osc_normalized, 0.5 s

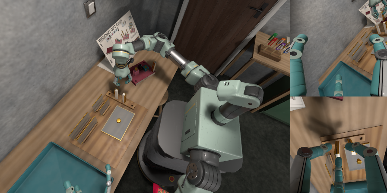R 504 -195 180, -1 -1 -100, -59 81 0, 36, tips 0 -26 147, 23 13 147, -23 13 147. L 458 338 322, 68 -73 -7, -73 -68 -10, 142, tips 0 82 147, 71 -41 147, -71 -41 147. Camera 332 302 928, 1 -50 -86, -96 -24 13

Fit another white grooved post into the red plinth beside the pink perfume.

[0.121, 0.201, -0.123, 0.007, 0.000, 0.232, 0.48, 0.000, 0.000, 0.000, 0.000, 0.000, 0.000, 0.000, 0.000, 0.000, 0.000, 0.002, -0.001, 0.000, 0.000, 0.000, -1.00, 0.000, 0.000, 0.000, 0.000, 0.000, 0.000, 0.000, 0.000, 0.000]
